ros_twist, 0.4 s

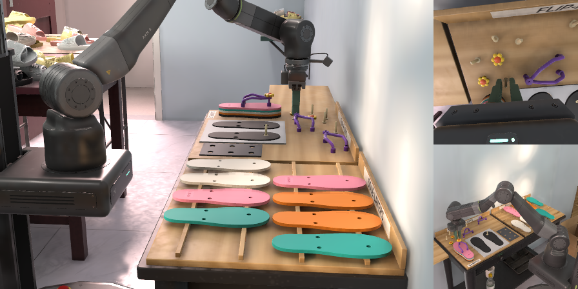R 603 379 43, 0 0 -100, 0 -100 0, 16. Base. Camera 531 -1320 459, -9 95 -30, 100 9 -1

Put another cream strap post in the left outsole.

twist: {linear: {x: 0.000, y: -0.003, z: 0.017}, angular: {x: 0.00, y: 0.00, z: 0.00}}
gripper: {position: 0.000}
cmd_vel: {linear: {x: 0.000, y: 0.000}, angular: {z: 0.000}}
